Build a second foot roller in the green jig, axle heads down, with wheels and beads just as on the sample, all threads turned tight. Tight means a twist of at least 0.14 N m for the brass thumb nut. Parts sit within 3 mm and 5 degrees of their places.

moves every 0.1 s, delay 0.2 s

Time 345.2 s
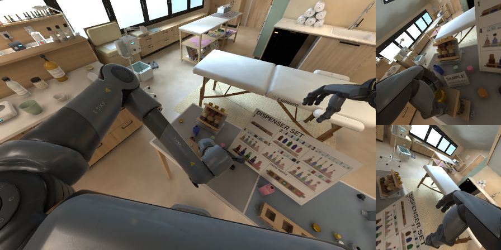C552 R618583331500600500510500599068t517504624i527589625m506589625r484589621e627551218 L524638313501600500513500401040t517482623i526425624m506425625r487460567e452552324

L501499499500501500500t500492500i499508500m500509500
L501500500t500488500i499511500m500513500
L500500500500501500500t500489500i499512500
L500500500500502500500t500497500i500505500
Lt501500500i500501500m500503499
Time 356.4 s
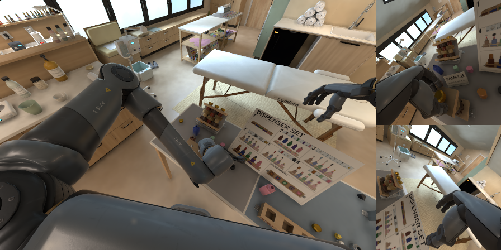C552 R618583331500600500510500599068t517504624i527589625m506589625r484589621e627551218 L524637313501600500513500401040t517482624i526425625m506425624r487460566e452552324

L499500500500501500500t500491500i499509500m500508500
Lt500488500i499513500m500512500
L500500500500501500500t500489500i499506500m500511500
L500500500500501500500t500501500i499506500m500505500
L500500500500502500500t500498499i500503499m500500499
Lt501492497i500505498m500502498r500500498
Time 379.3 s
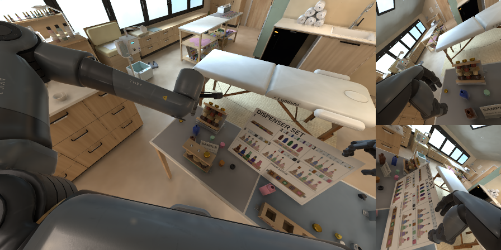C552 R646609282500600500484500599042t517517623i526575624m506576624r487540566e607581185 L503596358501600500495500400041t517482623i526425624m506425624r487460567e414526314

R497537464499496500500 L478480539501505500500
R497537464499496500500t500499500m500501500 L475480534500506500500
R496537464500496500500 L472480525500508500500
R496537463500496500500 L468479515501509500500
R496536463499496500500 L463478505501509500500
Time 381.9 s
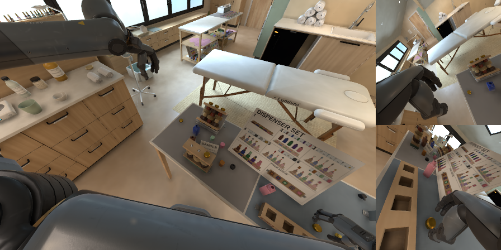C552 R641670242500600499470501595044t517516624i526577624m506577624r487540567e581595174 L462569374500600500458501409041t517482623i526425624m506425624r487460567e388522286

R499505500
hold
hold
Rt500503500i500498500m500498500
Rt500509500i499492500m500492500
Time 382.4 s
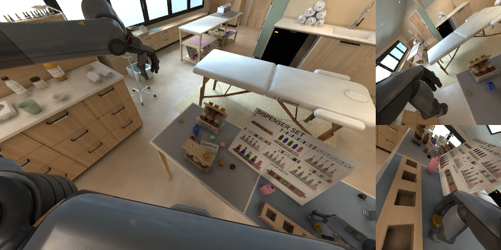C552 R640674242500600499470501595044t517516624i526577624m506577624r487540567e581596175 L462569374500600500458501409041t517482623i526425624m506425624r487460567e388522286

Rt500512500i499489500m500488500
Rt500512500i499489500m500488500
Rt500504500i500495500m500496500
Rt500502499i500501500m500500499r500500499
Rt501507497i500499499m500499498r500500497
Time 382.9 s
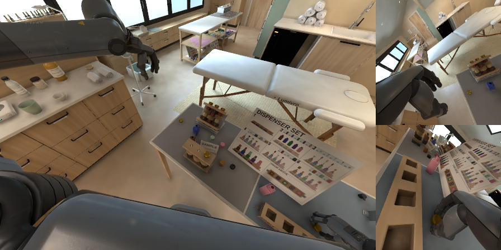C552 R640674242500600499470501595023t517526624i525567625m506566625r487540567e581596175 L462569374500600500458501409041t517482623i526425624m506425624r487460567e388522286

Rt501511497i500497499m500496498
Ri500496499r500500497
Rt500510498i499493499m500494499r500500497
R500499500r500500497
Rm500494498r500500497
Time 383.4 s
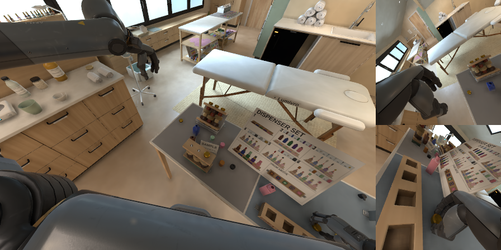C552 R640674242500600499470501595021t517529623i525567624m506566624r487540563e581596175 L462569374500600500458501409041t517482623i526425624m506425624r487460567e388522286

Rt501511497m500494498r500500497
R500498500
R500490500r500501497
R499481501
R494473506500496500500
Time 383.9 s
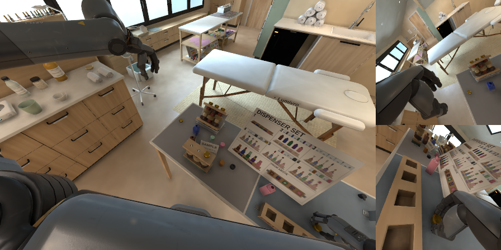C552 R640671242500600499470501595021t517529623i525567625m506565624r487541558e581596174 L462569374500600500458501409041t517482623i526425624m506425624r487460567e388522286

R488468512500492500500r500501499
R480470521500487500500
R473476528500483500500e512492500
R471479530500481500500e515493504
R471479530500481501500e516495507
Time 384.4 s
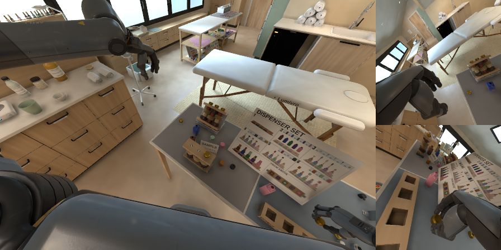C552 R632657251501600499453501588021t517529623i525567625m506565624r487542557e584591172 L462569374500600500458501409041t517482623i526425624m506425624r487460567e388522286

R470478530500481501500
R470478530500481501500
R470478530501481500500
R471478530501481500500
R471478530500482501500
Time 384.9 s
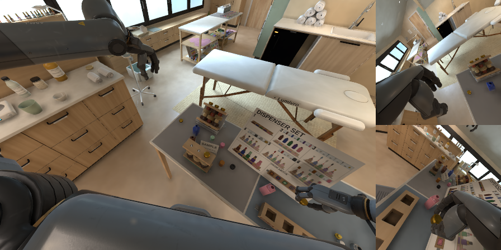C552 R614645269501600500422501562021t517529623i525567625m506565624r487542557e594589178 L462570374500600500458501409041t517482623i526425624m506425624r487460567e388522286

R470478530500482501500
R470478530500481500500
R469479529500481500500
R468482528500481501500
R467483527500481501500t502510497i499493498r500501499
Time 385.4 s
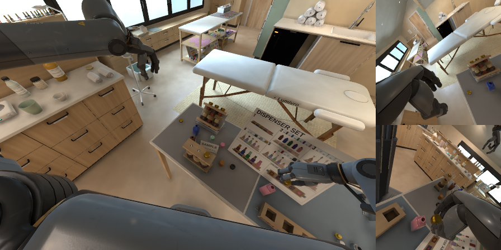C552 R600634284501600499406501534021t517529623i525567625m506565624r487542557e607589194 L462570374500600500458501409041t517482623i526425624m506425624r487460567e388522286

R465485525500482500500
R464487524501482500500
R462489522501481501500
R460490521500481501500
R459492520500482501500
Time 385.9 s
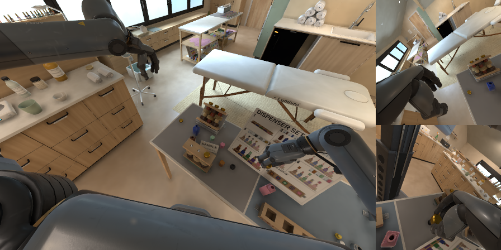C552 R578626300501600499400501495021t517528623i525566624m506565624r486543556e616589217 L462570374500600500458501409041t517482623i526425624m506425624r487460567e388522286

R458495519501482501500
R457497517501481500500
R455498516500481500500
R454498516500481501500
R454499515500481501500e484498548
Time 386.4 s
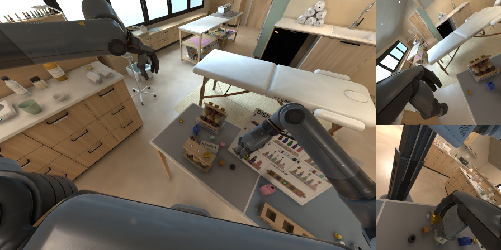C552 R557624309501600499407500463021t517528623i525566624m506565624r486543556e612593243 L462570374500600500458501409041t517482623i526425624m506425624r487460567e388522286

R454499515501482500500e483493548
R454499515501482500500e480488548
R454499515500481501500e473490546
R455500515500481501500e470488545
R455500515501482501500e467485543 Le501498499
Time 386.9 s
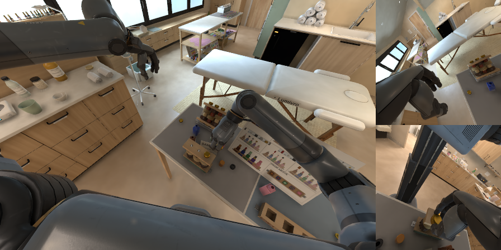C552 R531624318500600499426500432021t517528623i525566624m506565624r486543556e600590271 L462570374500600500458501409041t517482623i526425624m506425624r487460567e388522286

R455499515501482500500e461485539
R455499514500481500500e458480537
R457501514501483501500e457481532
R471509510501489501500
R486516504501494500500
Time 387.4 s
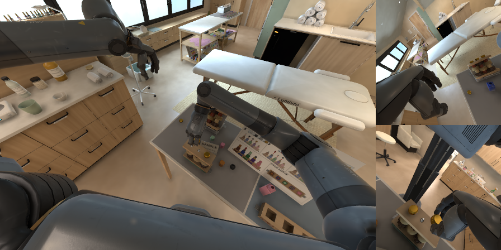C552 R505625328500600499456499410021t517528623i525566624m506565624r486543556e579580292 L462570374500600500458501409041t517482623i526425624m506425624r487460567e389521286

R497512501
R501503500
hold
hold
hold
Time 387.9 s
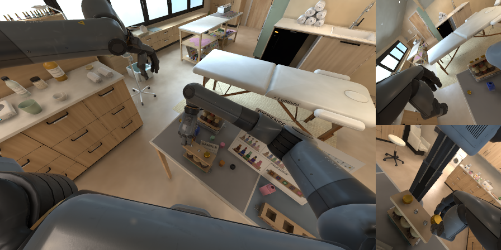C552 R503629328500600500459500409021t517528623i525566624m506565624r486543556e573581294 L462569374500600500458501409041t517482623i526425624m506425624r487460567e388521286

hold
hold
hold
hold
hold
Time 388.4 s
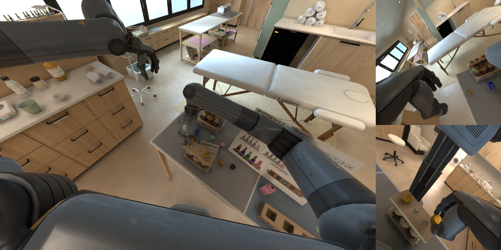C552 R503629328500600500459500409021t517528623i525566624m506565624r486543556e574581294 L462569374500600500458501409041t517482623i526425624m506425624r487460567e388521286

R505505499
R509510498t500511498m500496499
R508511497
R504509498
R501505500
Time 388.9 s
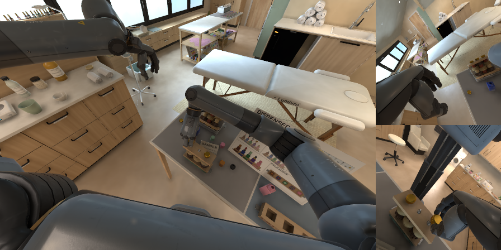C552 R506633327500600500459500409021t516528623i525566624m506565624r486543556e576582292 L462569374500600500458501409041t517482623i526425624m506425624r487460567e388521286

R500502500
hold
hold
hold
hold
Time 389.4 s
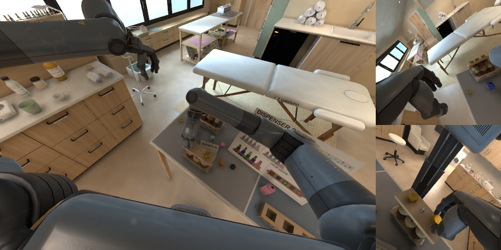C552 R506634328500600500459500409021t516528623i525566624m506565624r486543556e576583292 L462569374500600500458501409041t517482623i526425624m506425624r487460567e389521286

hold
R500501500
R500502500
R500504500
R500504500
R500504500
